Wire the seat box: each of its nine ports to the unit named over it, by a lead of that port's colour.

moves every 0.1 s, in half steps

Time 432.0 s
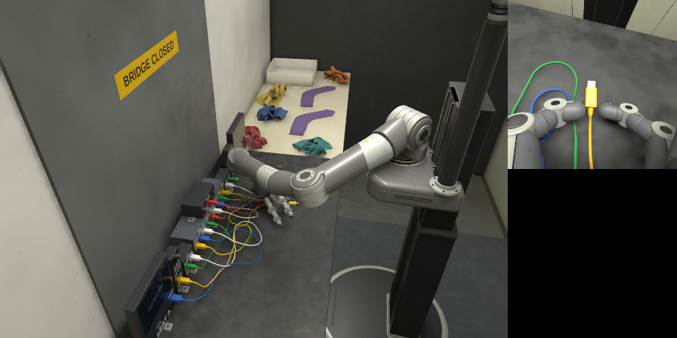C535 R525759553572568486489491401016t500479657i530625656m500518660r470627655e535688488

hold
Rt500503500m500495500
Rt500499500m500499500
Rt500502499i500497503m500495498r500497503
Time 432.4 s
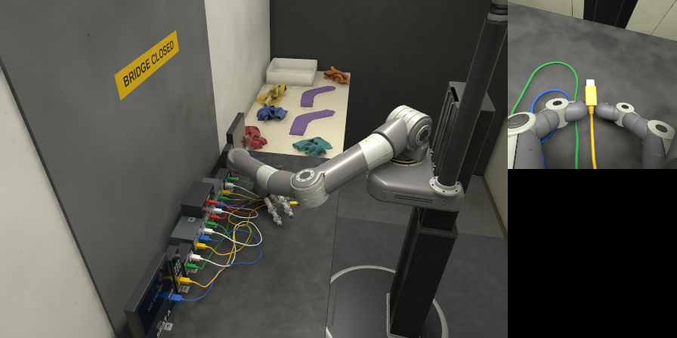C535 R525758553572568486489491401009t500481658i530625656m500514660r470626655e535688488

Rt500503498i500495505m500494497r500495504
hold
Rt500504498i500497502m500494497r500495505
Ri500499501m500493496r500493506
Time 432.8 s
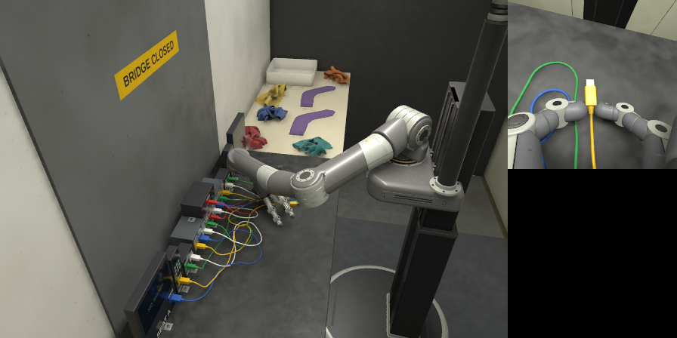C535 R525758553572568486489491401009t500481658i530620661m500513660r470626656e535688488

Rt500505498i500498501m500492496
Ri500496503m500491496r500493506
hold
Rt500507497i500496503m500490495r500493506
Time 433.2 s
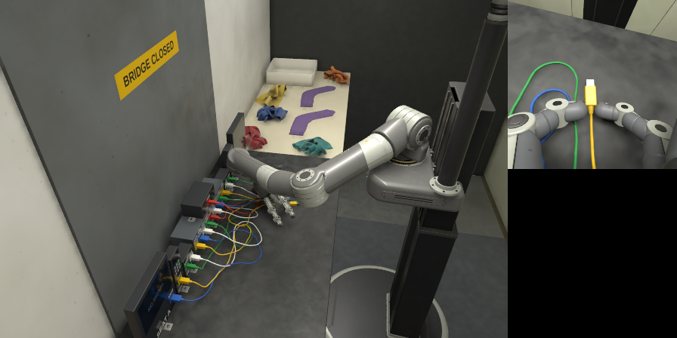C535 R525758553572568485489490401009t500481658i530617663m500513660r470625657e535688488

Ri500496503m500489494
Rt500508496m500488493r500493506
hold
Rt500509495i500498501m500486492r500493506
hold
Rt500510495i500498502m500485491
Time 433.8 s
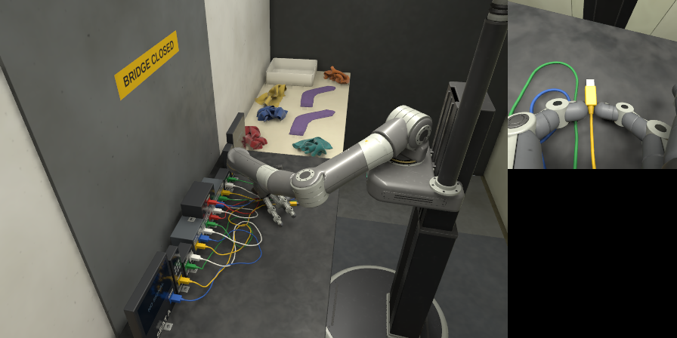C535 R525758553572568485489490401009t500482658i530612667m500513660r470624658e535688488

hold
Rt500511494i500497502m500483490
Ri500500499r500493506
Rt500512494i500501499m500482489
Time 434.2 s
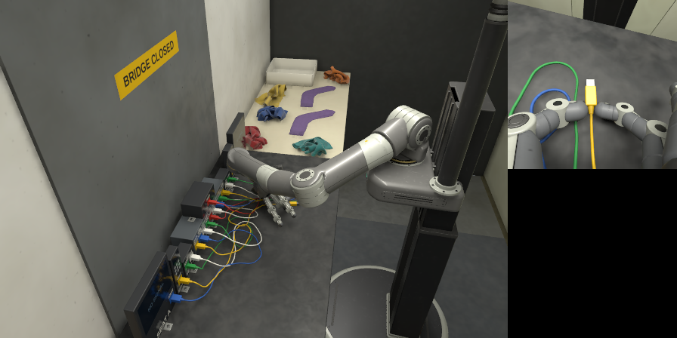C535 R525758553572568485489490401008t500482658i530610669m500513660r470624658e535688488

Ri500498501m500481489
R506500500
R510496499t500513492i500496503m500479487
R517488498503496500500t500514492i500497502m500478487r500493506
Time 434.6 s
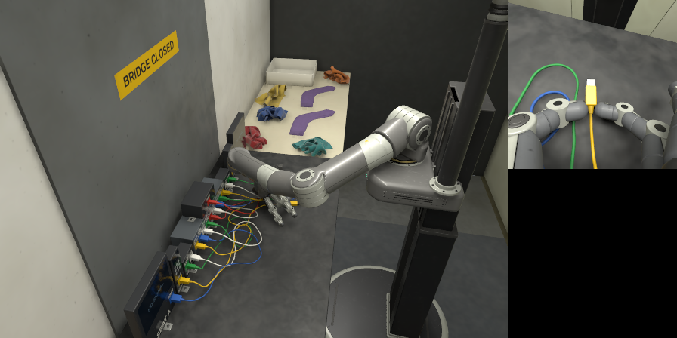C535 R525758553572568485489490401008t500482659i530608669m500513661r470622660e535687487

R524480499503494500500m500478486r500492506
R531474501501488501500t500515491i500498501m500477485r500493505
R537470507500482503500t500514491i500496502m500478486r500493505
R535472517501478501500t500511493i500494503m500482489r500492505e519488462
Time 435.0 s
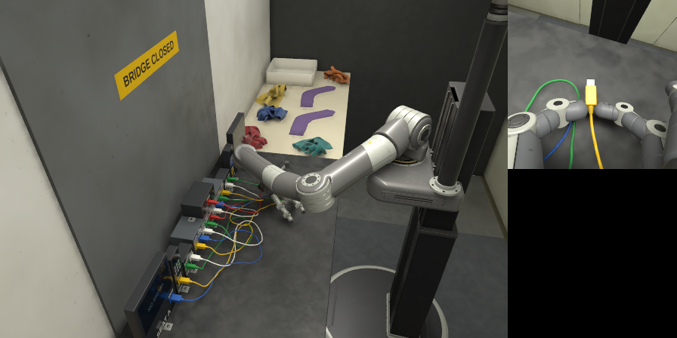C535 R532753553571570492498490400008t500482659i530605671m500513661r470613667e539687479

R529476528501474501500i500493504r500492505e516486468
R525484535501472501500t500513492i500493504m500479487r500492505e515494475
R523490539500470500500t500516490i500494503m500476484r500492504e512494481
R521494543501470499500t500518489m500473482r500493504e507490485
